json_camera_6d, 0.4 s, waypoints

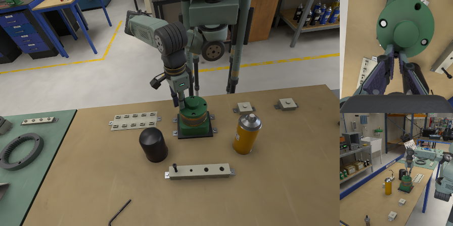R 39 -36 633, 15 64 75, 36 67 -65, 9. Base. Camera 600, -15 -65 -75
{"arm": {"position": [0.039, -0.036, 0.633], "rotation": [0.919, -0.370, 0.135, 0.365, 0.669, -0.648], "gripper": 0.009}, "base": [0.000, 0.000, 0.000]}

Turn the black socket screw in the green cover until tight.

{"arm": {"position": [0.039, -0.036, 0.633], "rotation": [0.940, -0.328, 0.096, 0.308, 0.689, -0.656], "gripper": 0.024}, "base": [0.000, 0.000, 0.000]}
